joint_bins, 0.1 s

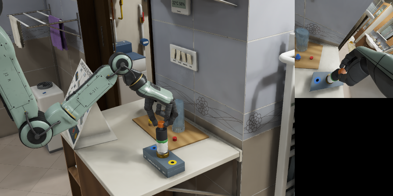R joints 7 5 120 -13 -90 19, 564 -91 183, 0 1 -100, 87 -50 -1, 18, tips 20 36 148, 31 73 149, 8 73 150, -13 52 67. Torso joints 788. Base. Camera 6 -1056 753, 43 81 -39, 87 -49 -7

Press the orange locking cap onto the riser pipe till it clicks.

128 128 128 128 128 128 5 128 128 128 128 128 128 128 128 128 128 128 128 128 128 128 128
